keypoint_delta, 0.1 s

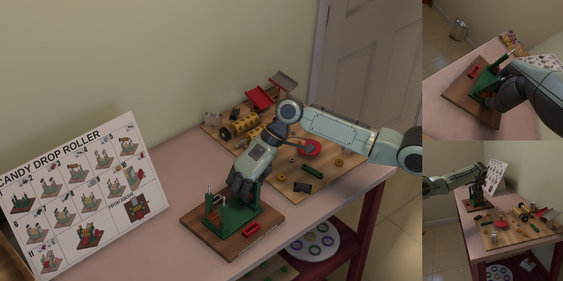R 105 1283 1256, -12 99 8, -72 -3 -69, 18, tips 20 38 148, 27 75 150, 6 76 149, -16 72 146. Base. Camera 1358, 0 66 75, 100 0 0

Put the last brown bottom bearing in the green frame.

R501501500489500491508500510t500502500i500499500m500500499 B500500500
